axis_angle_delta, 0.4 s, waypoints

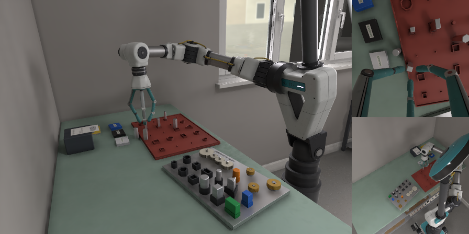R 654 -265 938, 0 0 -100, -79 61 0, 31, tips 0 -22 200, 19 11 200, -19 11 199. Base. Camera 806 703 1301, -28 -90 -34, -95 31 -5

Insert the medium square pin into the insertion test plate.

position: 0.1 0.1 -4.8; rotation: 0.07 0.06 -1.00 1.0; gripper: 3.1; thumb: 0.0 0.0 0.0; index: 0.0 0.1 0.0; middle: 0.0 0.0 0.0
base: 0.0 0.0 0.0
